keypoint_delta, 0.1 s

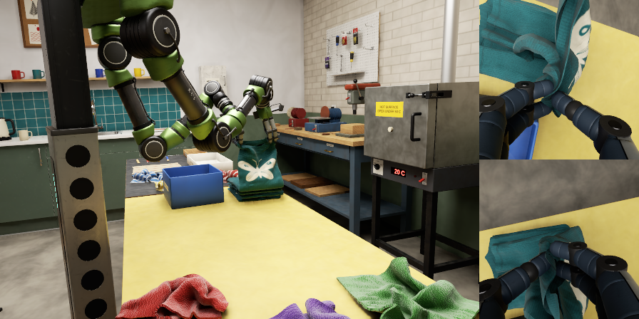R 129 177 1489, 26 97 -1, 17 -5 -98, 0, tips 0 -14 143, 12 0 145, -12 0 145. L -5 177 1457, 30 95 1, 44 -14 -89, 0, tips 0 0 144, 12 -14 146, -12 -14 146. Base. Camera 1227, -1 17 99, 100 4 0

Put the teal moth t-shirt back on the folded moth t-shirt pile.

R492515526504498493503497493t500521490i500483490m500484491 L491515527504498493504499493t500478486i500519492m500519491 B500500500
